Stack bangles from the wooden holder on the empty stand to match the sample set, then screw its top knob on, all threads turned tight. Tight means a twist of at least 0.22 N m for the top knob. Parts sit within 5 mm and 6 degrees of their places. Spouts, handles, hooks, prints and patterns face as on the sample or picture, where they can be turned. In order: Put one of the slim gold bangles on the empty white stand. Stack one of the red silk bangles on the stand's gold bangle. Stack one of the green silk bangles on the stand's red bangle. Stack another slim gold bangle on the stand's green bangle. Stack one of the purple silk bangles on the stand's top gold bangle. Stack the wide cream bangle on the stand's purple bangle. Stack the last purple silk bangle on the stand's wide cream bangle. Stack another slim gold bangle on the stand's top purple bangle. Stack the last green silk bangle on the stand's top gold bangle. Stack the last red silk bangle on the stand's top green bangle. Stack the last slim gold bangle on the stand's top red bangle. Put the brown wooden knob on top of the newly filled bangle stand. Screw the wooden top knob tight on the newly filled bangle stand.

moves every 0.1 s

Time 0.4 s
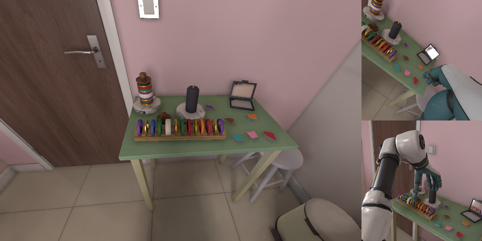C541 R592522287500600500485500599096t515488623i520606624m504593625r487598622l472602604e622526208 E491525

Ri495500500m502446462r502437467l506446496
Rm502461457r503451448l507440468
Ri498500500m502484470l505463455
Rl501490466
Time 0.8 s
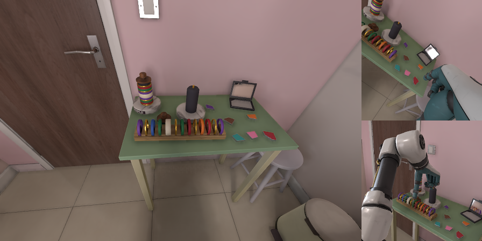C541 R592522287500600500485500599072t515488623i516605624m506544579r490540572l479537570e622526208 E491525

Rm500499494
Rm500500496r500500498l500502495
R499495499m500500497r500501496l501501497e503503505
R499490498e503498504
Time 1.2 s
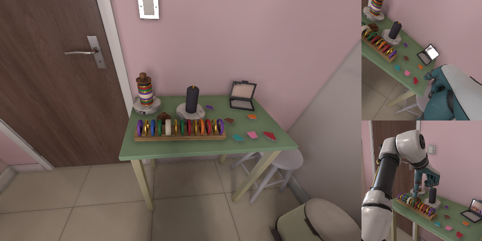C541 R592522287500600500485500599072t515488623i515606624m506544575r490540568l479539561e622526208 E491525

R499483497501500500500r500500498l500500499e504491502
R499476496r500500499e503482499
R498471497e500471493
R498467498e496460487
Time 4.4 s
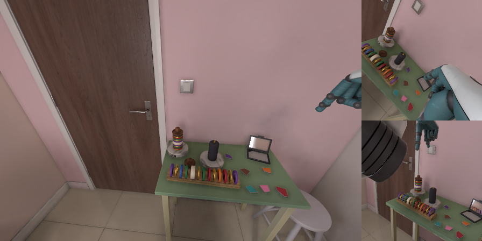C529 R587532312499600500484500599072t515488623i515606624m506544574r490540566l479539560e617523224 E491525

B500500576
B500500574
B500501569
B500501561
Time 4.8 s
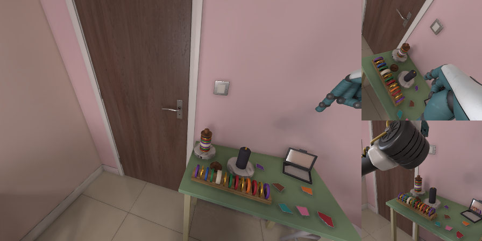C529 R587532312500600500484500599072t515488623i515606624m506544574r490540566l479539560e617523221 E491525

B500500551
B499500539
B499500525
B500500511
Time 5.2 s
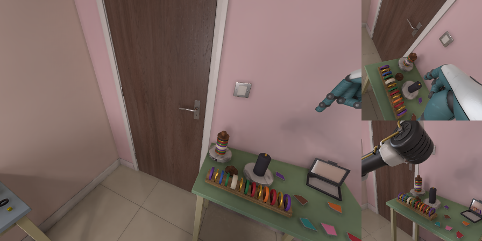C529 R587532312500600500484500599072t515488623i515606624m506544574r490540566l479539560e617523223 E491525

hold
hold
hold
hold
E492503
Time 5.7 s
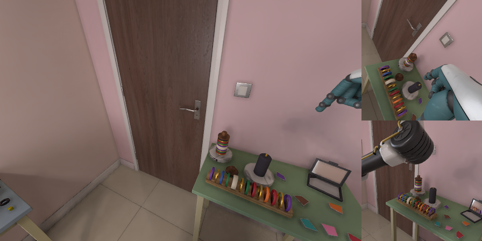C529 R587532313500600500484500599072t515488623i515606624m506544574r490540566l479539560e617523224 E491525

E468513
E436525
E407536
E395541
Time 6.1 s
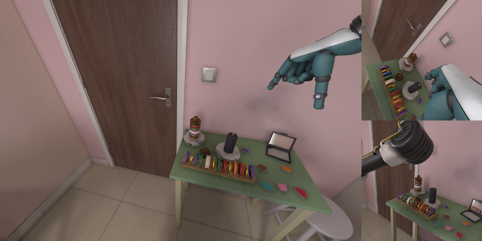C534 R562530333500600500459500591072t515488623i515606624m506544574r490540566l479539560e614521255 E476531

E403538
E431527
hold
hold
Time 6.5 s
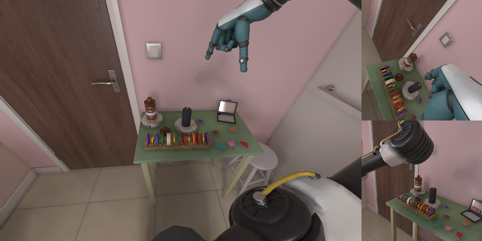C540 R530528348500600499435500576072t515488623i515606624m506544574r490540566l479539560e602519287 E460538

hold
hold
hold
hold
R498505505501500497500t500502501i500498501
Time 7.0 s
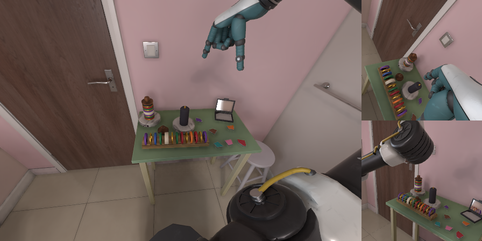C541 R528528348500600500434500575072t515488623i515605624m506544574r490540566l479539560e601519289 E459538

R498513513502500495500t500509502i500491502
R497525523503500491500t500511503i500489503m500500499r500500499l500500499
R497533531505501488500t500505501i500498500m500499500
R495540534506503486500t500501499i500503498m500499500
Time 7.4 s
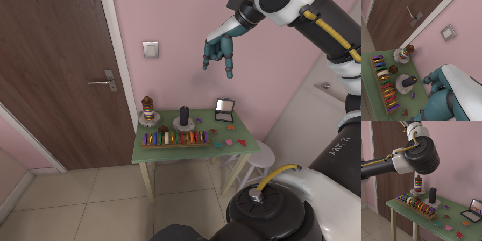C541 R529537357511599504435504576056t515497626i515593627m506544574r490540566l478539559e598530302 E459538

R494542535507505486500t500499499
R494540531507506487500t500502499r500500501l500500501e470561545
R495538527506507489500m500501500e472555534
R496539524506508490500e482535517
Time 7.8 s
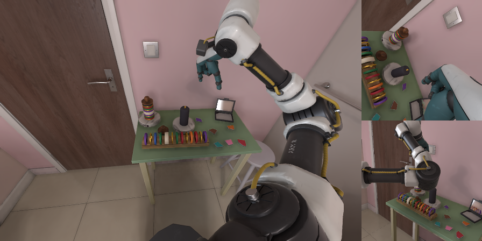C541 R528556371530595511443509582055t515499624i515594627m506543574r490540566l478539560e588553320 E459538

R498544524506509490500t500508501i499500500r500500499l501500500e491528507
R500548522506509491500t500525500i500482501m500500497r500500497l501500498e493527503
R502549520506510493500t500498500i500504498m500499500r499500500l501500500e493531501
R504548517507511494500i500508497m500500501r500500501e503515495
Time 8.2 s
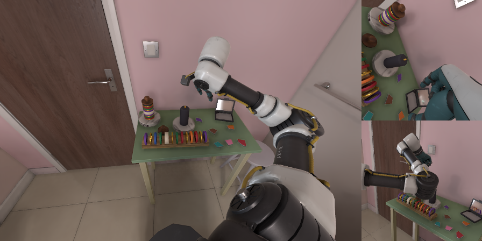C541 R529576380542590513456508590043t515508625i515589627m506543573r490540565l479539559e585565322 E459538

R504544514507511495500i500510497l500500501e513489490
R504543510506510496500i500502499e513463493
R504542508505511496500
R505543507505512496500
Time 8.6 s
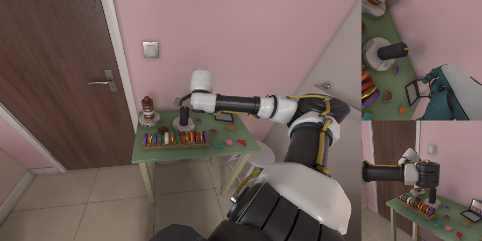C541 R532593385549586513469503595055t515499625i515595625m506544574r490540566l479539560e589551319 E459538

R504546505504512496500
R503546504503512495500
R501542502502511494500
R500533500501509494500
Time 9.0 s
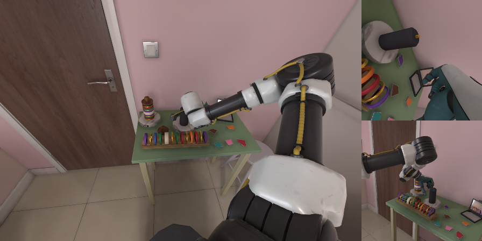C541 R534613387559581507487500599056t515499625i515595625m506544574r490540566l479539560e574531326 E459538

R499522499501506495500
R500510498
R500502498
hold
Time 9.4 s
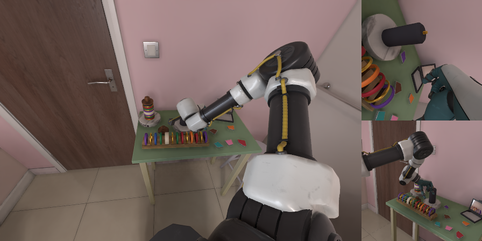C541 R534618386561579506491500600056t515499625i515595625m506544574r490540566l479539560e564527330 E459538

hold
hold
hold
hold
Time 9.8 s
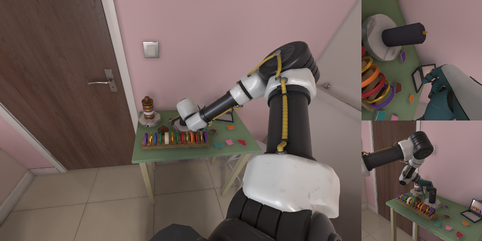C541 R534618386561579505491500600056t515499625i515595625m506544574r490540566l479539560e564527330 E459538

R499496498
hold
hold
R500498498
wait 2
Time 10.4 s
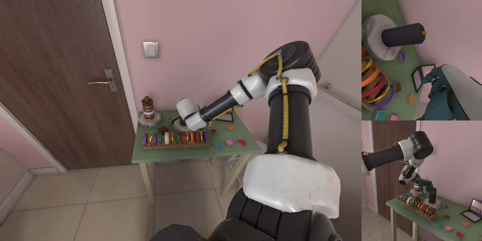C541 R534617386561579506491500600056t515499625i515595625m506544574r490540566l479539560e564527330 E459538

hold
R501498499
R502497501
R503495502501500500500
R505494503
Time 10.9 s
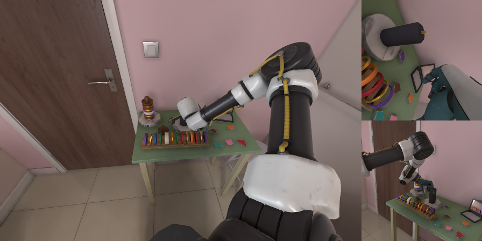C541 R535617387561579506491500600056t515499625i515595625m506544574r490540566l479539560e565527330 E459538

R507493505502499501500
R509492506
R510492507502499501500
R512492507503499501500
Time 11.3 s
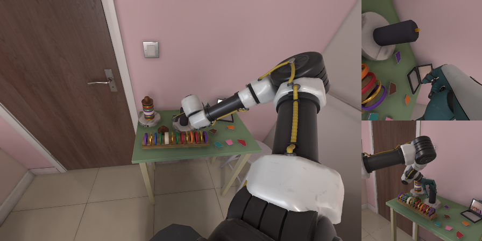C541 R538615389560579508490498599056t515499625i515595625m506544574r490540566l479539560e572532328 E459538

R513493507503499501500
R514493507503499501500
R515494507503499500500
R516496506503499500500
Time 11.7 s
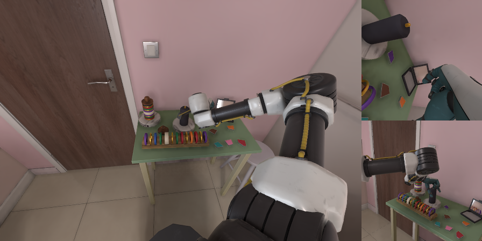C541 R544612393559580512488494599056t515499625i515595625m506544574r490540566l479539560e582542324 E459538

R516497505503499500500
R515499504503500500500
R514502502503500500500
R512504501
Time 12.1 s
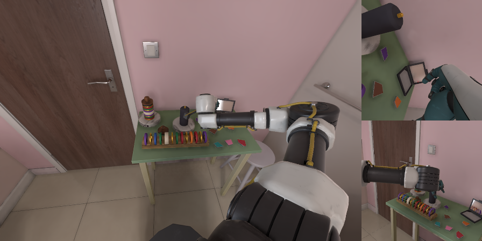C541 R550613396559580515488490599056t515499625i515595625m506544574r490540566l479539560e590559318 E459538

R510507500502501500500e505549485
R507508499e499544489
R504509497501501499500e494547488
R500511495500501499500e489550487
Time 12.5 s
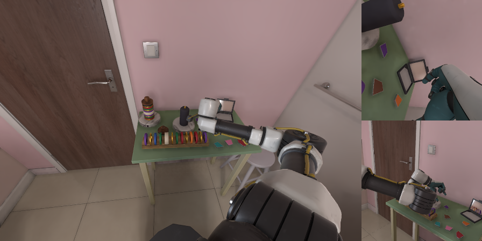C541 R553616396559579516489488599056t515499625i515595625m506544574r490540566l479539560e590580312 E459538

R497512495499501499500e484548489
R494512495499501499500
R492512494499502499500
R488511493498502499500
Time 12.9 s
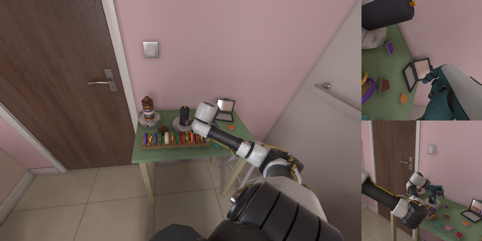C541 R552622394560579514491490599056t515499625i515595625m506544574r490540566l479539560e582598308 E459538

R486510492498501499500
R484508493498500499500
R483507493497500499500
R482506493497501499500
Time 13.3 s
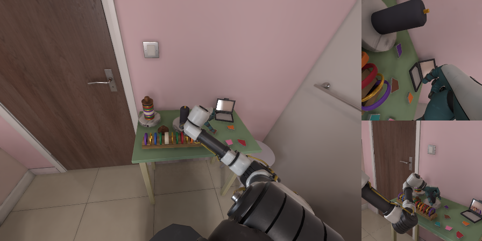C541 R546626391561579510492494599056t515499625i515595625m506544574r490540566l479539560e569612305 E459538

R481505492497501500500
R482504493497500500500
R484502494
R486501494498499500500
